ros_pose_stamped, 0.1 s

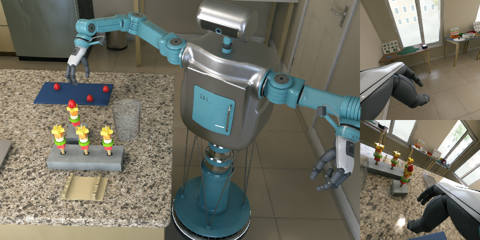R 378 -532 179, 1 14 -99, 100 2 1, 56, tips 15 11 124, 22 82 125, 4 82 125. L 456 509 291, 34 -37 -87, -73 -68 0, 14, tips 15 -27 124, 15 -67 125, 7 -44 74. Base. Camera 1206 553 991, -65 -44 -62, -58 81 4
right_pose: {position: {x: 0.3780, y: -0.5317, z: 0.1790}, orientation: {x: -0.698, y: -0.713, z: -0.052, w: 0.047}}
right_gripper: {position: 0.0555}
right_thumb: {thumb_x: 0.0147, thumb_y: 0.0115, thumb_z: 0.1243}
right_index: {index_x: 0.0216, index_y: 0.0817, index_z: 0.1254}
right_middle: {middle_x: 0.0042, middle_y: 0.0823, middle_z: 0.1253}
left_pose: {position: {x: 0.4561, y: 0.5088, z: 0.2910}, orientation: {x: 0.885, y: -0.387, z: 0.236, w: 0.104}}
left_gripper: {position: 0.0138}
left_thumb: {thumb_x: 0.0152, thumb_y: -0.0266, thumb_z: 0.1242}
left_index: {index_x: 0.0154, index_y: -0.0670, index_z: 0.1252}
left_middle: {middle_x: 0.0065, middle_y: -0.0438, middle_z: 0.0745}
base: {forward: 0.0000, left: 0.0000, turn_left: 0.000}

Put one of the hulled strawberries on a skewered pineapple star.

right_pose: {position: {x: 0.3411, y: -0.5554, z: 0.1429}, orientation: {x: -0.685, y: -0.725, z: -0.048, w: 0.051}}
right_gripper: {position: 0.0557}
right_thumb: {thumb_x: 0.0147, thumb_y: 0.0109, thumb_z: 0.1243}
right_index: {index_x: 0.0216, index_y: 0.0827, index_z: 0.1254}
right_middle: {middle_x: 0.0041, middle_y: 0.0820, middle_z: 0.1251}
left_pose: {position: {x: 0.4562, y: 0.5090, z: 0.2911}, orientation: {x: 0.885, y: -0.387, z: 0.236, w: 0.104}}
left_gripper: {position: 0.0144}
left_thumb: {thumb_x: 0.0150, thumb_y: -0.0266, thumb_z: 0.1242}
left_index: {index_x: 0.0158, index_y: -0.0661, index_z: 0.1252}
left_middle: {middle_x: 0.0065, middle_y: -0.0439, middle_z: 0.0740}
